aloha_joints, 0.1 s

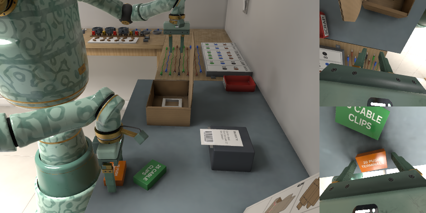R joints 8 48 -30 113 77 -108 67, 326 -307 17, 1 0 -100, 8 -100 0, 102. L joints 45 42 -36 98 111 -140 -2, 466 305 173, 0 0 -100, -100 -1 0, 36. Torso joints 437. Base. Camera 506 -801 518, -9 86 -50, 100 10 -2
[0.789, 0.729, -0.623, 1.703, 1.941, -2.452, -0.036, 0.33, 0.132, 0.833, -0.520, 1.976, 1.343, -1.889, 1.167, 0.93, 0.437, 0.000, 0.000, 0.000]

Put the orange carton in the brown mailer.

[0.788, 0.728, -0.623, 1.702, 1.941, -2.451, -0.036, 0.33, 0.131, 0.835, -0.519, 1.977, 1.346, -1.889, 1.168, 0.65, 0.437, 0.000, 0.000, 0.000]
